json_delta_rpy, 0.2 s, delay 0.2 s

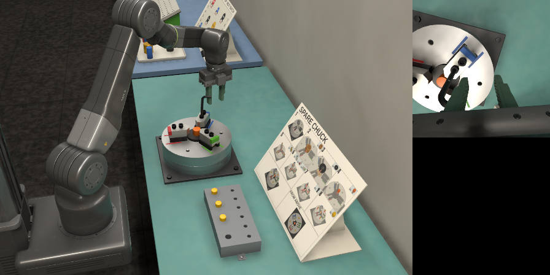R 532 406 203, 0 0 -100, 95 30 0, 40. Base. Camera 195 -969 1051, 17 79 -59, 98 -22 0

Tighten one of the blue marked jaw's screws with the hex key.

{"arm": {"position": {"x": -24.1, "y": -3.0, "z": 0.1}, "rotation": {"roll": 0.2, "pitch": 0.2, "yaw": -1.7}}}
